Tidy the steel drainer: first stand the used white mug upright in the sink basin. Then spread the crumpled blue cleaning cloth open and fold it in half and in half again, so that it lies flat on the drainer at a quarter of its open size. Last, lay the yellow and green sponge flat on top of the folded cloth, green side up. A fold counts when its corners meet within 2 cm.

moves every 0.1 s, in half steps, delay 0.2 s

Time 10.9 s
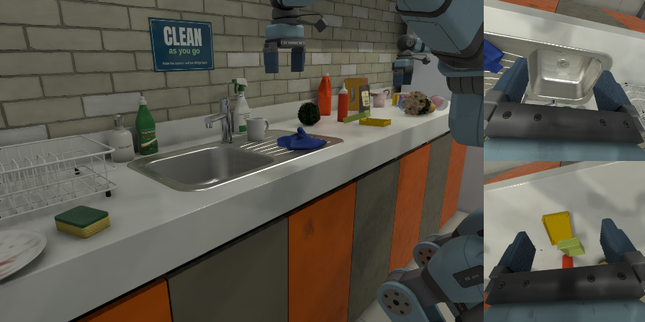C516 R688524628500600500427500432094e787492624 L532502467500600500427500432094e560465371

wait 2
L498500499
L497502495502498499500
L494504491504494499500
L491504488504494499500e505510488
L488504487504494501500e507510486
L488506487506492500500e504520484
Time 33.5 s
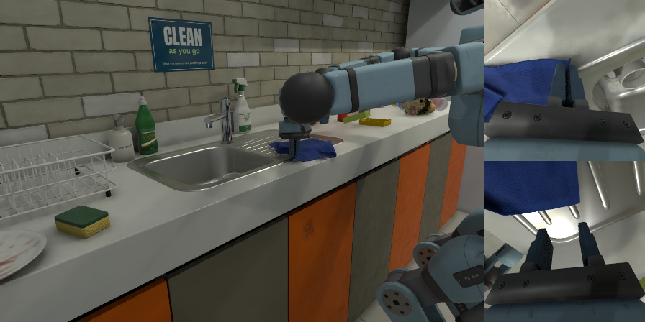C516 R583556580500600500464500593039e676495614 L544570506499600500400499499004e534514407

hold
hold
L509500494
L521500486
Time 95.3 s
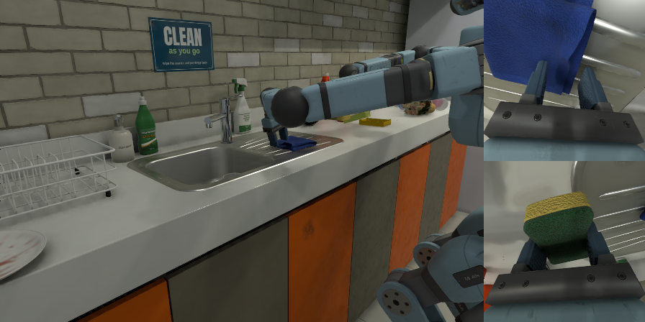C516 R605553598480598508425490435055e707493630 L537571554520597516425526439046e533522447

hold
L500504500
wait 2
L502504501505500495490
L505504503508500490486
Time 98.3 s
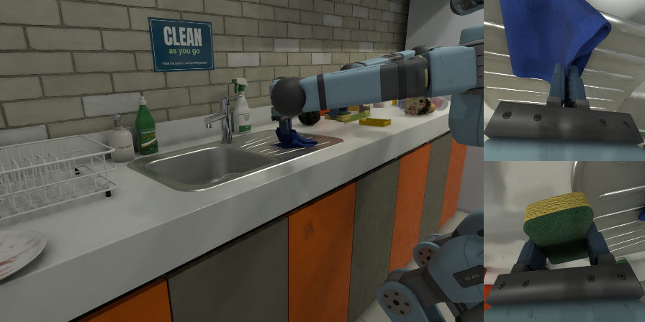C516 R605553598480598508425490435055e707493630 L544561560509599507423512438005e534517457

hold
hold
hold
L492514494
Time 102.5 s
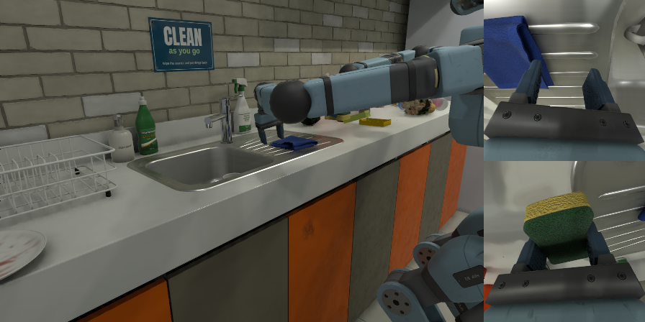C516 R605553598480598508425490435055e707493630 L529565543516598514408520466060e531518437

L522502552497472490500
L517502543498476492500
L512500530498482494500
L506500515
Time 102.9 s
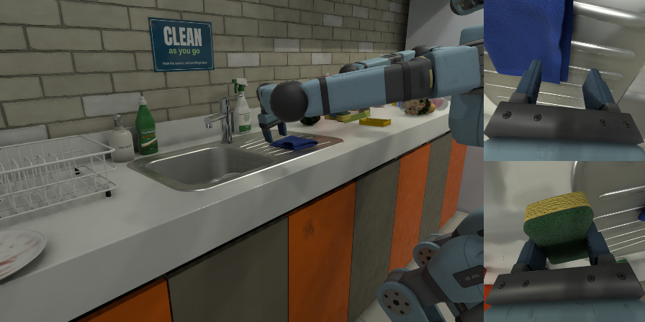C516 R605553598480598508425490435055e707493630 L534565555520597516420526446060e532519448

hold
L500500500500500500500
hold
L500502500
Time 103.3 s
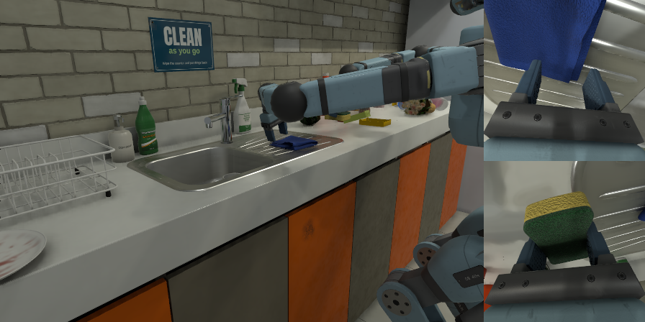C516 R605553598480598508425490435055e707493630 L536565559522596517425527440060e533520451

L502514499502500499500
L502526499
L500528500
L501522502
L502516501
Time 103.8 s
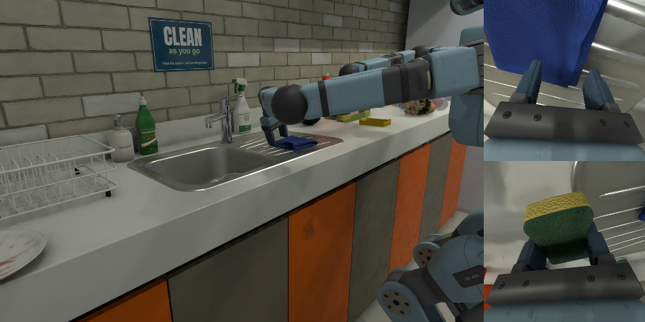C516 R605553598480598508425490435055e707493630 L536569559522596518425528440060e533521451

L502512501
L503506503
hold
L506504507
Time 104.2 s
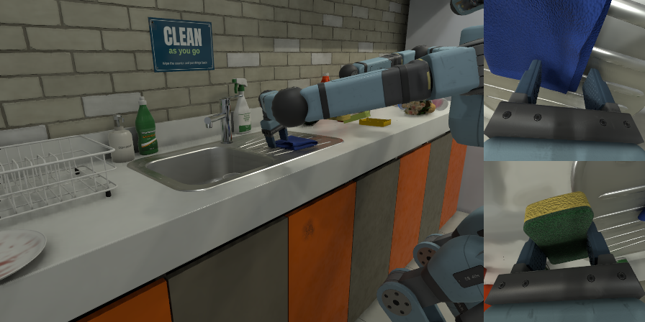C516 R605553598480598508425490435055e707493630 L536572559521596518425528440060e534523451

L508504508
L510502508
L508500506
L505496505
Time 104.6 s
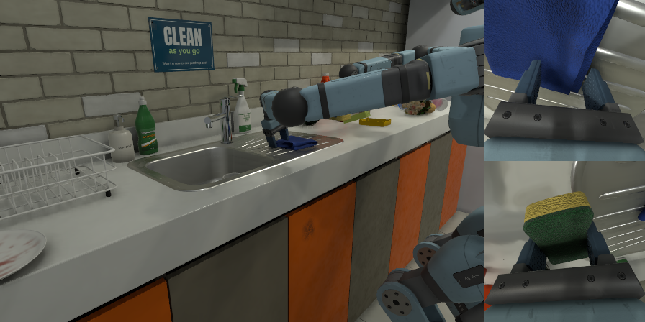C516 R605553598480598508425490435055e707493630 L537572560521596517425527440060e534523452

L505492505
L505490505
L505490503
L505490503
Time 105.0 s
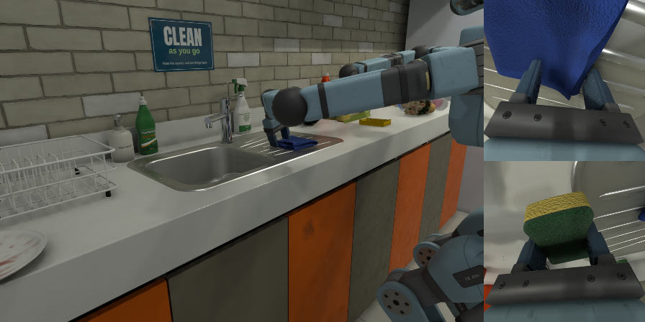C516 R605553598480598508425490435055e707493630 L538571561522596518425528440060e534523453

L503492503
hold
hold
hold
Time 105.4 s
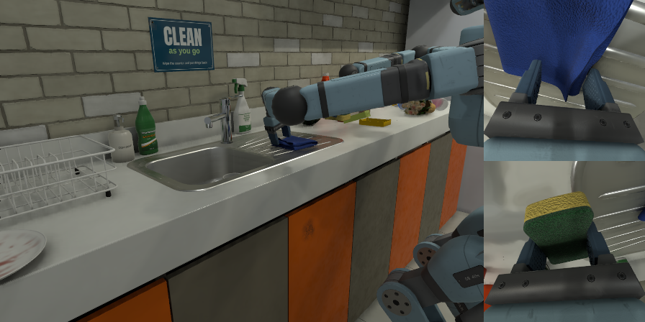C516 R605553598480598508425490435055e707493630 L539569562522596518425528440060e534522454

L499502498495498505487
L497504497490498511479
L495506497489500513500
L493506496489500513490e500482515
L493506496489500513500
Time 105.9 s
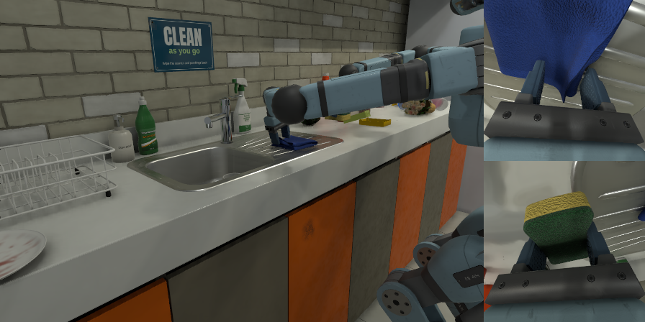C516 R605553598480598508425490435055e707493630 L539570561518597514425523439041e534521455

L495502495489500513492
L497502495490500511500
L497502497494500508490
L500502500494500508490
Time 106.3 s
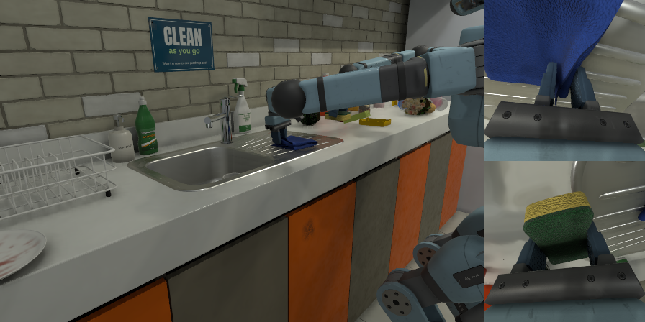C516 R605553598480598508425490435055e707493630 L538571560508600506423510437023e534518458

L503500503494500508493
L505498505495500505493
L505500505497500505500
L505500505497500505500
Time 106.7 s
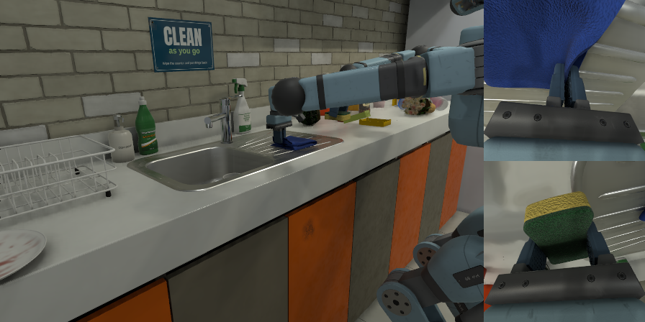C516 R605553598480598508425490435055e707493630 L538571560502600501423502437006e535517460

L505500505497500503500
L505500503498500501490
hold
hold
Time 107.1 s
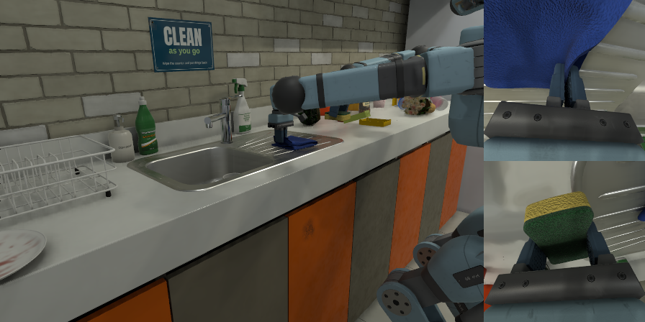C516 R605553598480598508425490435055e707493630 L539571561499600499423498437006e535516463

hold
L501490502
L503478505
L510470508
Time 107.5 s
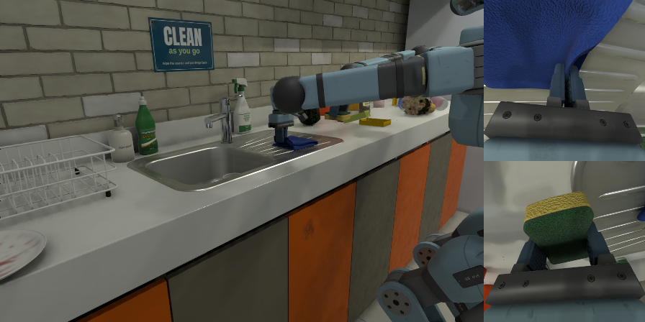C516 R605553598480598508425490435055e707493630 L539571562499600498423498437005e535516463

L515468511
L513470511
L511476510
L506488507
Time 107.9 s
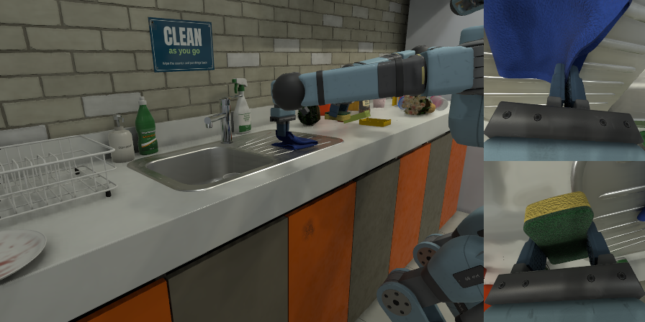C516 R605553598480598508425490435055e707493630 L541564563499600499423498437005e535514464

hold
hold
hold
hold
L510488506
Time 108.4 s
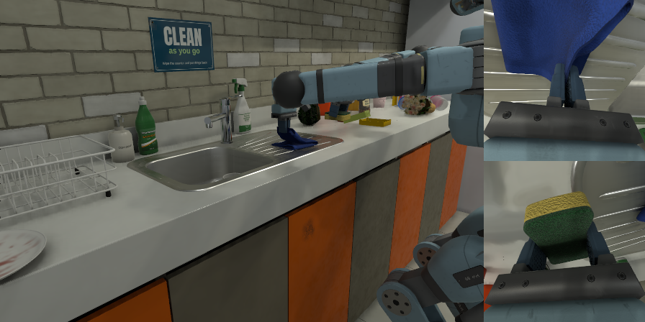C516 R605553598480598508425490435055e707493630 L542562565499600498423498437005e536513466

L522478513
L533468522e507478527
L538464527
L544464532
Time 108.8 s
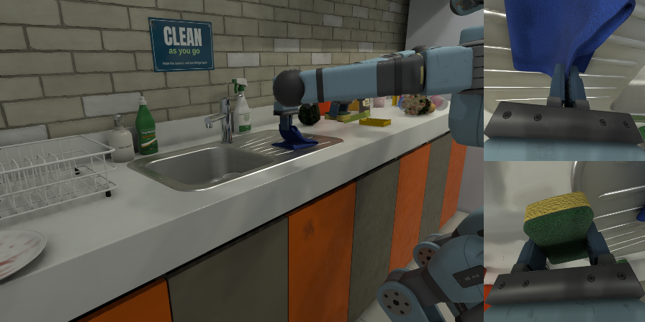C516 R605553598480598508425490435055e707493630 L545559566499600499423498437005e536512467

L546470533
L546478535
L546486533
L543494530
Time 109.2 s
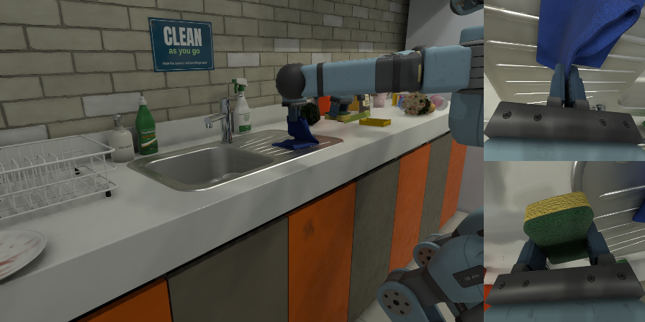C516 R605553598480598508425490435055e707493630 L555552574499600499423498437005e539508475

L541500529
L533502524
L523502519e512496524
L513502511e505492513
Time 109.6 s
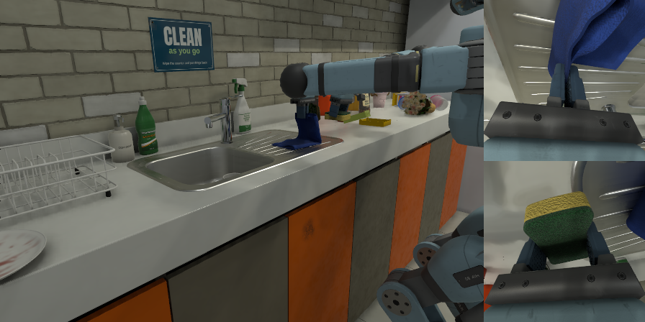C516 R605553598480598508425490435055e707493630 L564550580499600498423498437005e543508483

Re500496500 Le499494504
hold
L500496500
hold
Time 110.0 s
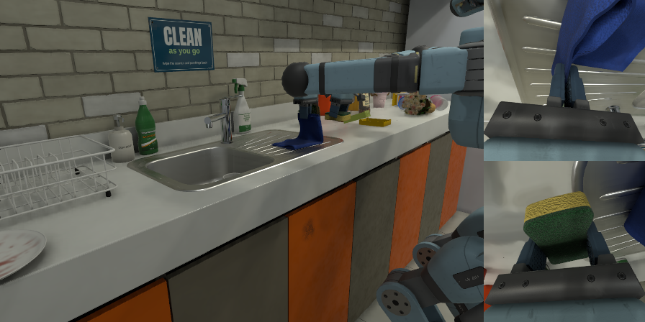C516 R605553598480598508425490435055e707494629 L567551582499600498423498437005e544508486

hold
hold
hold
L485500489
L467502478
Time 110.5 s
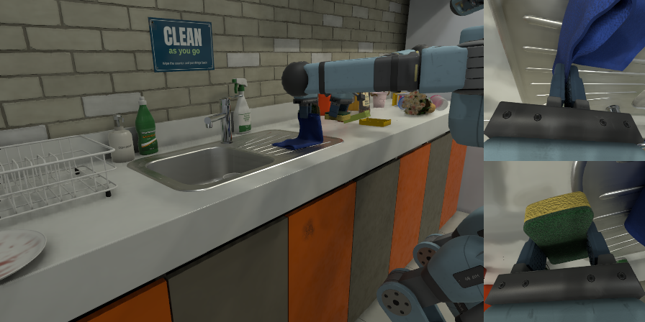C516 R605553598480598508425490435055e707493629 L567551582499600498423498437005e544507486

L454508467
L449516464
L449526464
L451532463
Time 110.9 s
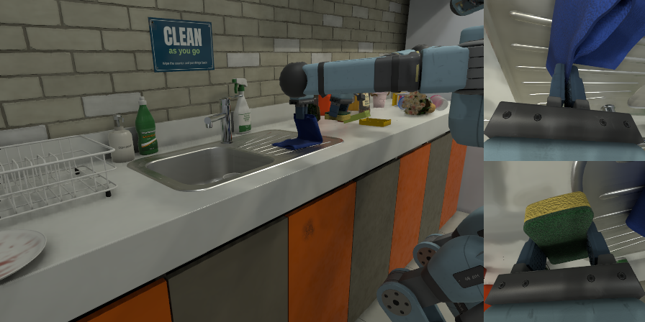C516 R605553598480598508425490435055e707493629 L561551578499600499423498437005e541508481

L454536467
L459538469
L466538474e491510473
L472534478
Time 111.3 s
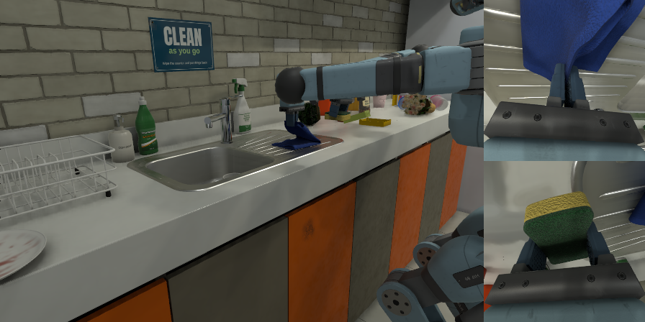C516 R605553598480598508425490435055e707493629 L550558570499600499423498437005e538511472

L477530483
L482528486
L482522488
L485518489
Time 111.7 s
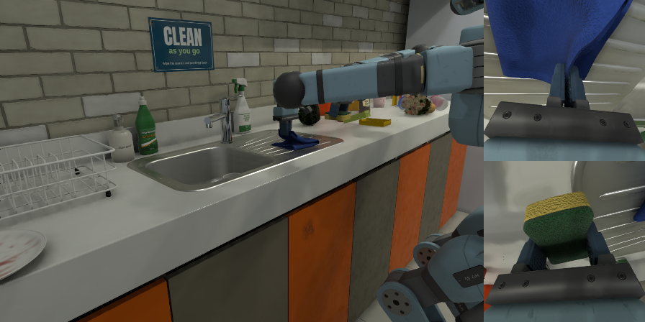C516 R605553598480598508425490435055e706492629 L544566565499600499423498437005e536514466

L492510494499502502500
L498504499499502502540
L501500502501502502540
L500500500500500500540
